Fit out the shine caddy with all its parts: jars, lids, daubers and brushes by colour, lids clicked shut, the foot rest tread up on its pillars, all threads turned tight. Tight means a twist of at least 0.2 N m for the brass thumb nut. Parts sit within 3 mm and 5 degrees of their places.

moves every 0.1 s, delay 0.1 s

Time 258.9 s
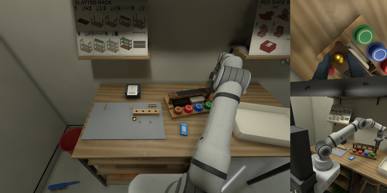C544 R619647423500600500465500406036e579567342 E500544

R500499500500440500500
R500499500499441500500
R500500499499441500500
R500500499500440500500
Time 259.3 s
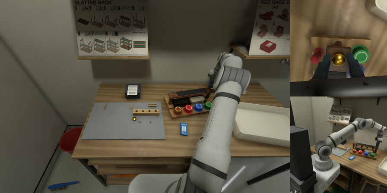C544 R619647423500600499545499411036e579568342 E500544

R500500499500440500500
R500499500500441500500
R500500501500441500500
R500500500500441500500
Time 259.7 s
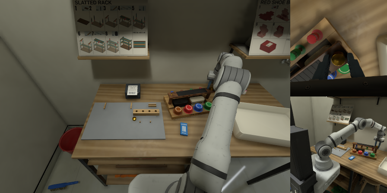C544 R619647423500600499596500473036e579567342 E500544

R500500499500440500500
R500500500500440500500
R500500500500441500500
R500500500500441500500
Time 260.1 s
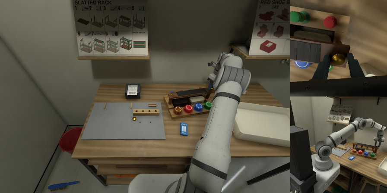C544 R619647423500600500585500553036e579567342 E500544

R500499500500440500500
R500499500500440500500
R500500500500441500500
R500500499500441500500
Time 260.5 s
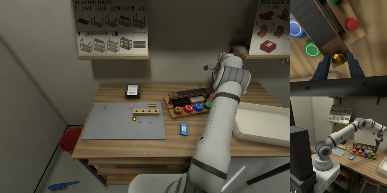C544 R619647423500600500519500598036e579568342 E500544

R500500500500440500500
R500499500500440500500
R500500500500444500500
R500500499500464500500
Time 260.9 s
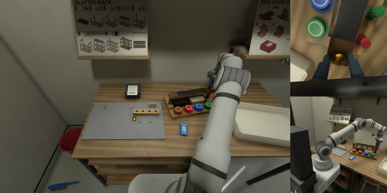C544 R619647423500600499440500580036e579568342 E500544

R500500499500485500500
R500499500
R500499500500500500486
hold
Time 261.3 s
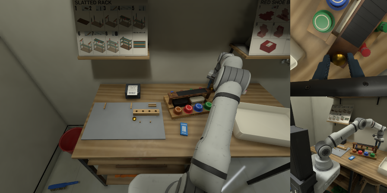C544 R619647423500600499424500565036e579568342 E500544

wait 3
R500500500500500500495
hold
hold
R500500500500523500500
R500500500500546500500
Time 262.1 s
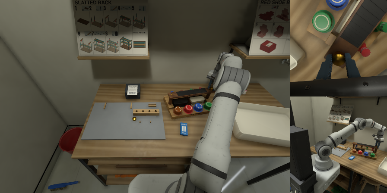C544 R619647423500600499424500565026e579568342 E500544

R500500500500559500500
R500500500500560500500
R500500500500560500500
R500500500500559500500
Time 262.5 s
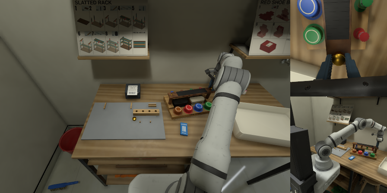C544 R619647423500600499485501599026e579568342 E500544

R500500500500559500500
R500500500500560500500
R500500500500560500500
R500500500500559500500
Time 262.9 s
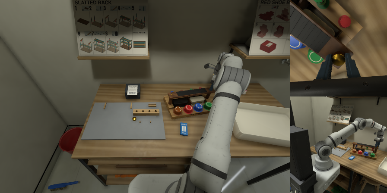C544 R619647423500600500563500578026e579568342 E500544

R500500500500559500500
R500500500500560500500
R501500500500560500500
R501500500500560500500
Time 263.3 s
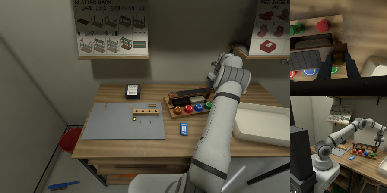C544 R619647423500600500600500507026e579567342 E500544

R501500500500559500500
R501500500499559500500
R501500500499560500500
R501500500500560500500
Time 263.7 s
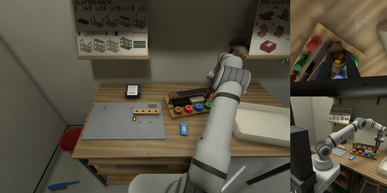C544 R619647423500600499573500431026e579568342 E500544

R501500500500560499500
R501500500500559499500
R501500500500559500500
R500500500500557500500
